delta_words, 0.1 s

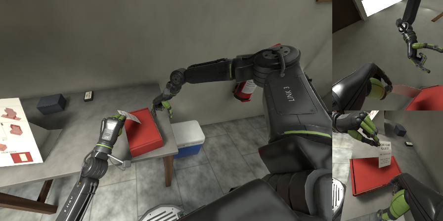R -19 484 435, 13 96 -25, -90 22 38, 50, tips 15 3 124, 15 91 126, 6 43 75, -10 40 66, -21 39 59. L -195 443 378, 8 41 91, -21 90 -39, 0, tips 15 -40 123, 18 -50 123, 7 -45 63, -10 -43 56, -22 -41 51. Base. Camera 624, 0 72 70, 100 0 0

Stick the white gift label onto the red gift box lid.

R right 1 up 1 away 2 tipaway 0 open 1t500500500i500500500m500500500r500500500l499500500 L right 18 down 8 tipaway 3 cw 4 tipleft 1t503491497i501509496m500500500r500501500l501501501 B500500500
